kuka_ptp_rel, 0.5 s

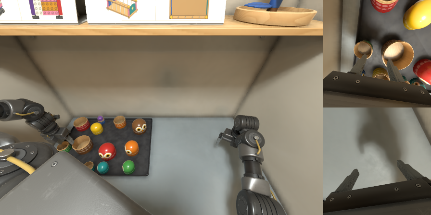R joints 37 -10 -9 70 -6 -108 19, 612 -116 102, 0 0 -100, 0 -100 0, 110. L joints 67 102 -109 93 -45 1 110, 204 713 97, 7 4 -100, 49 -87 0, 58. Torso joints 796. Base. Head 29 43. Camera 123 40 738, 64 35 -68, 48 -88 0

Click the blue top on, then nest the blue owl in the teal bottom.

R: PTP_REL {A1 0.06, A2 -0.01, A3 -0.06, A4 -0.23, A5 0.01, A6 0.14, A7 0.05}
L: PTP_REL {A1 -0.35, A2 9.46, A3 -12.60, A4 4.58, A5 12.24, A6 -0.13, A7 -6.77}
